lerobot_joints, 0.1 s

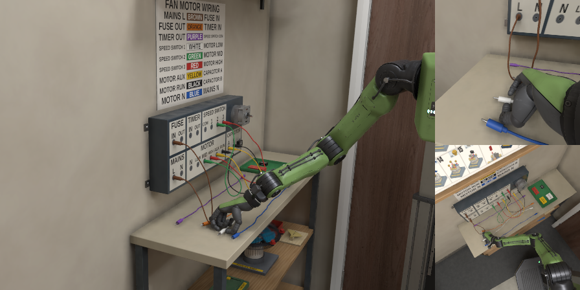R joints -5 37 81 -44 98, 482 -499 -4, 48 13 -87, 28 -96 2, 11, tips 18 29 106, 18 66 108, 6 44 74, -10 40 66. Torso joints 817. Base. Camera 1390 485 647, -64 -72 -25, -75 66 2
{"j1.pos": -4.9, "j2.pos": 37.4, "j3.pos": 81.4, "j4.pos": -43.7, "j5.pos": 97.9, "grip.pos": 11, "thumb_x.pos": 18.0, "thumb_y.pos": 29.0, "thumb_z.pos": 105.6, "index_x.pos": 17.8, "index_y.pos": 66.2, "index_z.pos": 107.7, "middle_x.pos": 6.4, "middle_y.pos": 43.8, "middle_z.pos": 74.5, "ring_x.pos": -10.0, "ring_y.pos": 40.2, "ring_z.pos": 65.7, "t1.pos": 816.7, "forward.pos": 0.0, "left.pos": 0.0, "turn_left.pos": 0.0}

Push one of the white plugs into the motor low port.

{"j1.pos": -4.4, "j2.pos": 36.9, "j3.pos": 80.3, "j4.pos": -43.4, "j5.pos": 97.3, "grip.pos": 5, "thumb_x.pos": 17.7, "thumb_y.pos": 33.6, "thumb_z.pos": 106.9, "index_x.pos": 17.7, "index_y.pos": 61.6, "index_z.pos": 108.1, "middle_x.pos": 5.7, "middle_y.pos": 43.8, "middle_z.pos": 74.2, "ring_x.pos": -10.0, "ring_y.pos": 40.4, "ring_z.pos": 65.2, "t1.pos": 816.3, "forward.pos": 0.0, "left.pos": 0.0, "turn_left.pos": 0.0}
